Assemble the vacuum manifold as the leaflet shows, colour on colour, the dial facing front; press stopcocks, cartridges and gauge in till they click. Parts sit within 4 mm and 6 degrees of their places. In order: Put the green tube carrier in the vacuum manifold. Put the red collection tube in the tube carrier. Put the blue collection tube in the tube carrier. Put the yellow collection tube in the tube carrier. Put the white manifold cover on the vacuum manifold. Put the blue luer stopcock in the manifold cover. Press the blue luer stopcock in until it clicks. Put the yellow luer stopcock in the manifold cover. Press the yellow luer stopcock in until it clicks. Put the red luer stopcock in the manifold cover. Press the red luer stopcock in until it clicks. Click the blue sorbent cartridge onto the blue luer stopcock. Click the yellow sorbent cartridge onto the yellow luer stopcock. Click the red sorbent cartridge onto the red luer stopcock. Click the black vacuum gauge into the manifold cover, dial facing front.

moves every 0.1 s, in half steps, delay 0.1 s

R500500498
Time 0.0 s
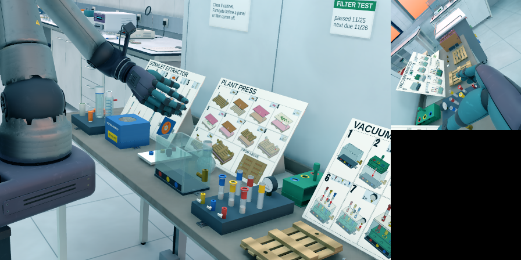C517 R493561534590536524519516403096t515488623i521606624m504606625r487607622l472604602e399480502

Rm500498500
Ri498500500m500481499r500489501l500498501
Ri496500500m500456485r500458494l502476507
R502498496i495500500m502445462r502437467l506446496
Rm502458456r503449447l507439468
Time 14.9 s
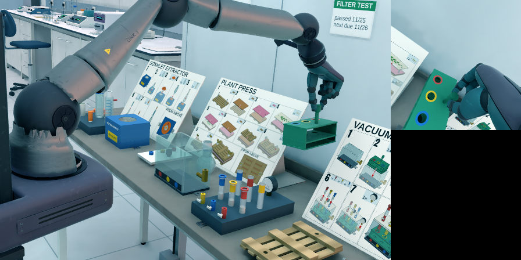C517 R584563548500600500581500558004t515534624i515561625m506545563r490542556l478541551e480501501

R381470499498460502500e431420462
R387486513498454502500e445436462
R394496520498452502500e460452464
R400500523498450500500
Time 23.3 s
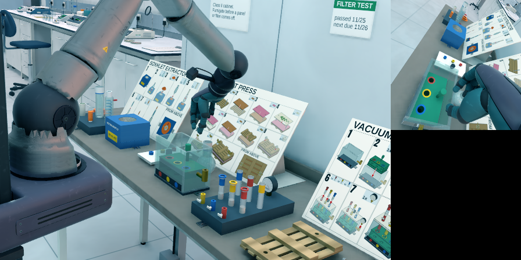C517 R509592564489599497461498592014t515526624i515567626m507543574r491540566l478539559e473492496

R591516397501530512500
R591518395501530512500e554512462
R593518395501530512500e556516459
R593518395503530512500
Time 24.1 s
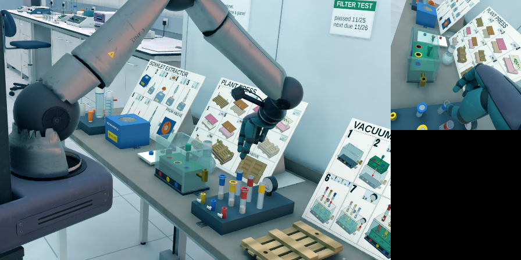C517 R540599531475597506497492600014t515526624i515567626m507543574r491540566l479539559e491497483

R530564462
R512564481
R503556494
R500540498
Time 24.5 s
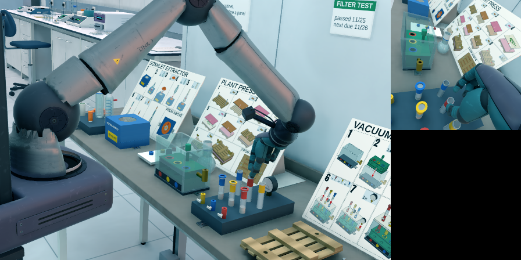C517 R544609526474596508501492600014t515526624i515567626m507543574r491540566l479539559e497503482

hold
hold
hold
R498500498
hold
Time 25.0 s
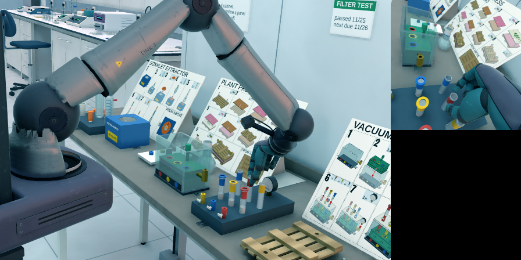C517 R544612526474596508501492600014t515526624i515567626m507543574r491540566l479539559e498505482

Rt500505500i500494500
hold
R500500500t500505500i500494500
Rt500504500i501494500
Rt500504500i501494500
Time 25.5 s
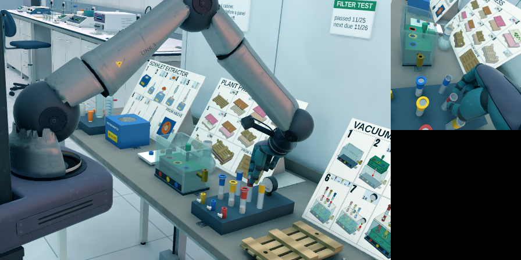C517 R544613526474596508501492600006t515531624i515561626m507543574r491540566l479539559e498505483

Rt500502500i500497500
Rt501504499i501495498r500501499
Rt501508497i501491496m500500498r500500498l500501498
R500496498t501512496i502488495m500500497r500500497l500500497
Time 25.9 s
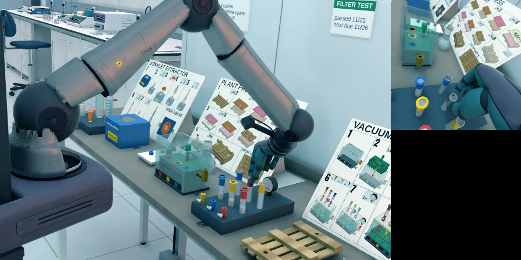C517 R545613526474596508501492600004t515532625i516559626m507544574r491540566l479539559e499505483

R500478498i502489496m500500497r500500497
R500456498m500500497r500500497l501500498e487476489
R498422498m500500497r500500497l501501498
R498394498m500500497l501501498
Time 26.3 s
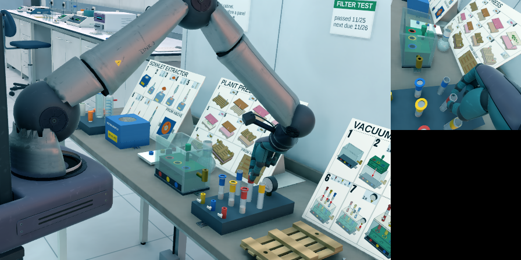C517 R545609526474596508501492600004t515532624i516558625m507544570r491540562l479539556e498504482

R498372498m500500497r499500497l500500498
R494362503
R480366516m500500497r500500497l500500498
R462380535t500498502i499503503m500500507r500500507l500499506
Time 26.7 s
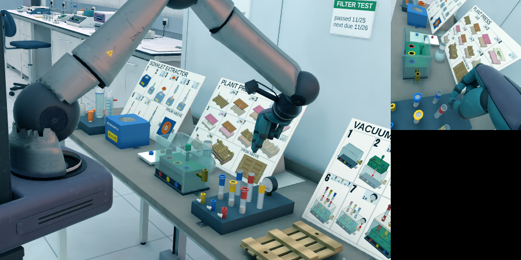C517 R544589526475596508501492600000t515540622i517551623m507544567r490540559l479540554e490494480

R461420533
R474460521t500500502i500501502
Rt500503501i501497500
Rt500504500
